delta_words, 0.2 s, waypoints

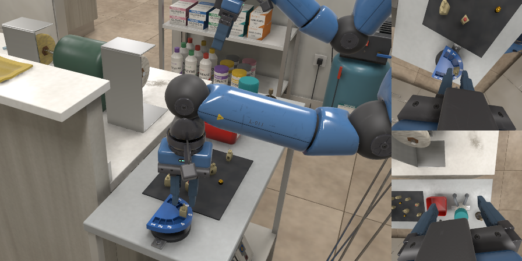R 86 399 1106, -24 97 6, 25 0 97, 94. L -3 548 614, 0 100 0, 99 0 -11, 22. Base. Camera 632, 2 54 84, 100 -4 0

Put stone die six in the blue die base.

R right 0 L right 10 up 1 away 25 cw 8 B500500500
